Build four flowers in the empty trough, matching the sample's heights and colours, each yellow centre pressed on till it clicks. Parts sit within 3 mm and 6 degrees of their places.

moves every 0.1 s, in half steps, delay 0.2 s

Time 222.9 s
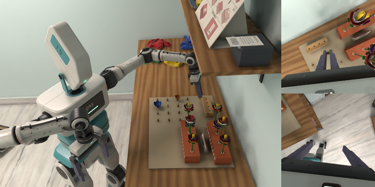C537 R437707401500600500441500419128e363646386 L574746552523597492466500406013e495690594

L464452409499520502500
L464454409497522501500
L462456408497522501500
L462458408500520500500e520466456
L462462406500518500500e519462452
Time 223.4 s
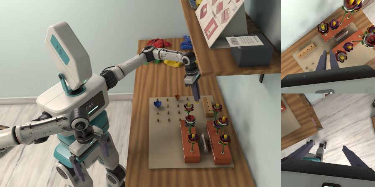C537 R437707401500600500441500419128e363646386 L563731525520597488447500415013e500683586

L462464406500516500500
L462466406498518499500
L463470411497518501500
L471478426499516502500
L479488445500512500500
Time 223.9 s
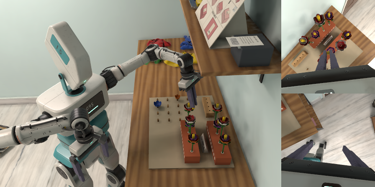C537 R437707401500600500441500419128e363646386 L553720500518597485433501426013e505675573

L486506466498508499500
L493518483e499496497
L497516495e500500500
hold
hold
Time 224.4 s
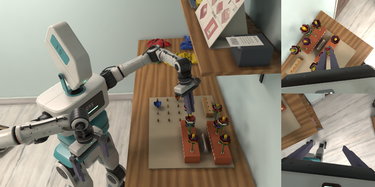C537 R437707401500600500441500419128e363646386 L548719486516597482426500432013e507672565

hold
L502502501
L503504499
L503508499
L502510501
L502510501
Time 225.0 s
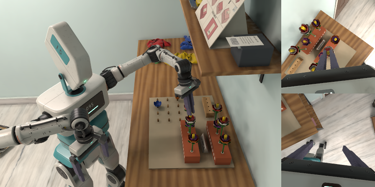C537 R437707401500600500441500419128e363646386 L548720486516597482426500432013e507672565

L500510500
L500510500
L500510500
L501506498
hold
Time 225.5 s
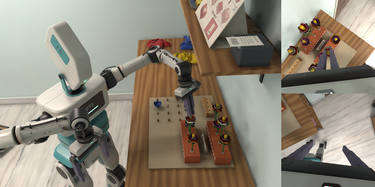C537 R437707401500600500441500419128e363646386 L548723486516597482426500432013e507673565

L500500500
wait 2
L500506500
L500510500
L500514500
L500516500
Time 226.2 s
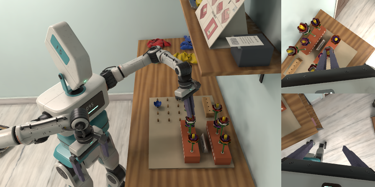C537 R437707401500600500441500419128e363646386 L548724486516597482426500432013e508674565

L499520502
L501522503
hold
hold
L501512503
